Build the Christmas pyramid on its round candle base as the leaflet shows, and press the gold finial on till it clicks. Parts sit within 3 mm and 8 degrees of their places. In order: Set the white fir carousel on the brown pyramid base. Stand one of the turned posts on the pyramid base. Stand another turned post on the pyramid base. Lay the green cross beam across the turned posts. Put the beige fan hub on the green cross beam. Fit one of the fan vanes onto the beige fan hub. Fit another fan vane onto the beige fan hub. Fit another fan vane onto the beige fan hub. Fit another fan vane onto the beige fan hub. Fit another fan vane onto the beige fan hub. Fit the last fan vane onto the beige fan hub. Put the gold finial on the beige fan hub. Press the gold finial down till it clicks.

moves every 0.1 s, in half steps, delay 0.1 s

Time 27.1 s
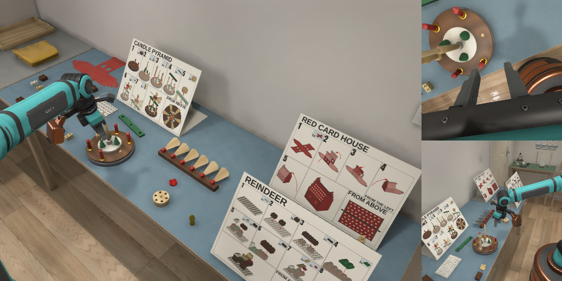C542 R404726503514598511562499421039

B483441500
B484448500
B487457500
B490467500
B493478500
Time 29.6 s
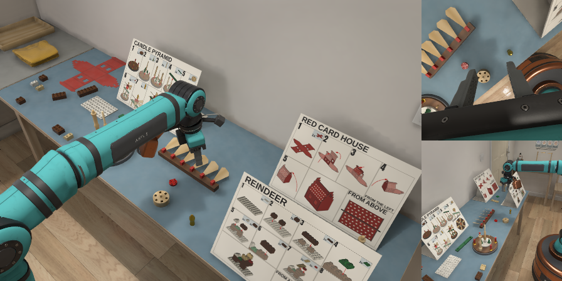C542 R495703453510599503528501404047

R669460430499528503500
R669464430499530503500
R670468432499530503500
R670476432499530503500
R670482432499530503500
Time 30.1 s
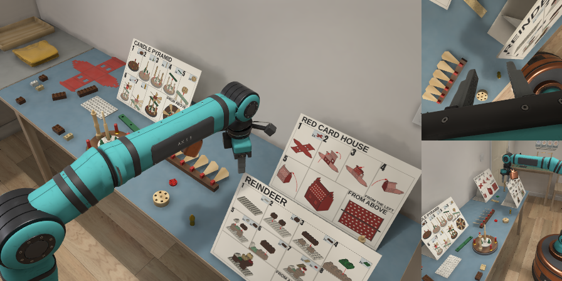C542 R525697441508600502511501401047

R671492430499530503500
R671500432499530503500
R670514432499528503500
R668528433499528503500
R664546434499528503500
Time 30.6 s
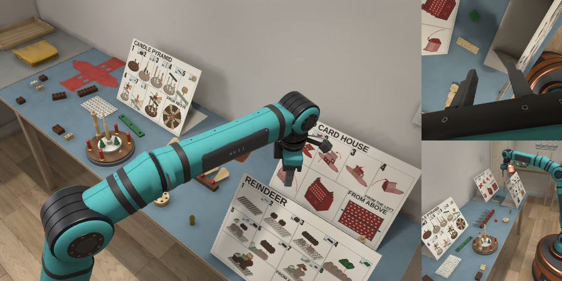C542 R557696428505600500491501400047

R660560435499528503500
R654572437501526502500
R650580438501526502500
R649584439501526502500
R645588442501526502500
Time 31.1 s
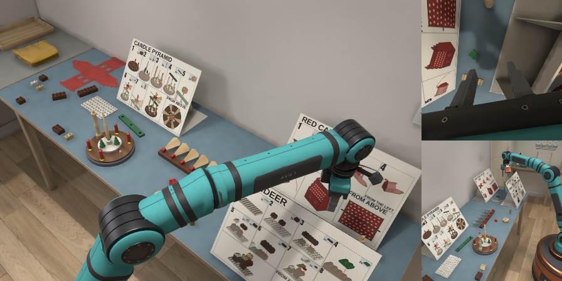C542 R588709416502600500474500404047

R632592446501522502500
R612594455501520502500
R578582467
R545564482
R518540490
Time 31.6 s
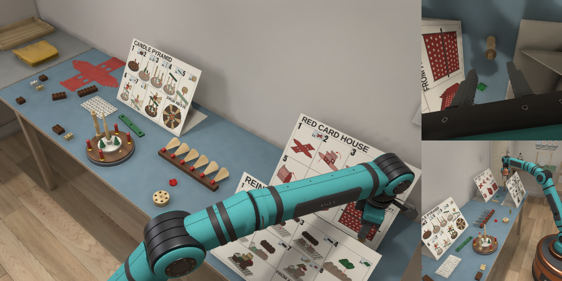C542 R611727407500600500461500408047

hold
hold
hold
hold
hold
hold
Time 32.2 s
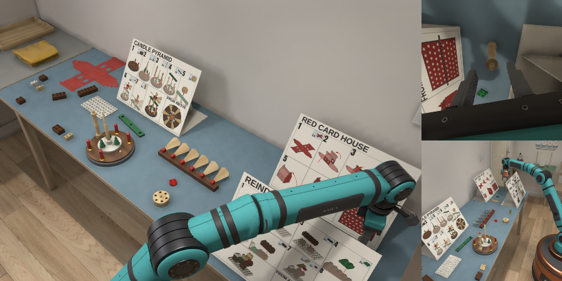C542 R612731406500600500460500408047

hold
R496496499
hold
hold
R496496499
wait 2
R497504499
R499514498
R499530498
R499542498
R499544498
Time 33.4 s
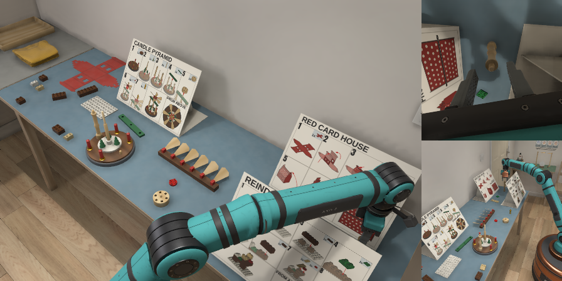C542 R612733406500600500460500408047

R497538499
R497522499
R497510499502502499460
R497502499502502499460
R497498499500500500467
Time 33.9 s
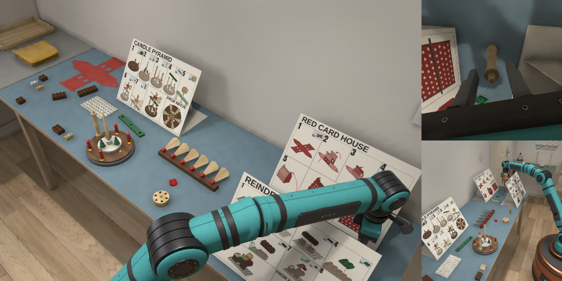C542 R612740406500600500460500408033

R497496499500500500500
R497494499
R496480499
R490462503
R469434514
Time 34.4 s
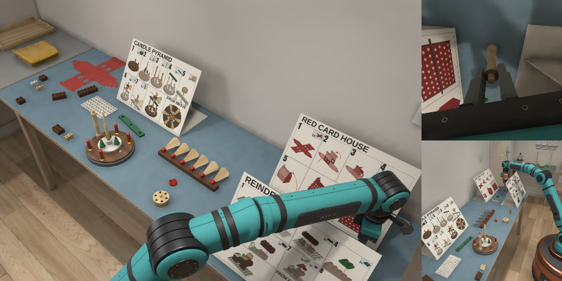C542 R612738406500600500460500408020

R440414529500498500500
R404406549
R377408563500496500500
R359416573
R350424578
